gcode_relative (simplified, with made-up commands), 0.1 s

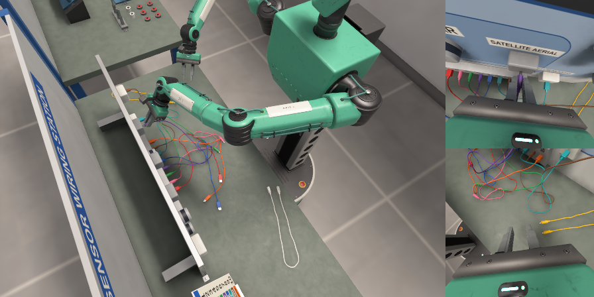R 401 -411 178, 35 45 -82, 79 -62 0, 27. L 678 -227 217, 58 0 -81, 0 -100 0, 11. Base. Camera 754 497 1216, -26 -40 -88, -87 49 3

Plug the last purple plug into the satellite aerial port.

T2 G91 G1 X0.5 Y0.1 Z0.2 A0.1 B0.2 C0.1 S0.0
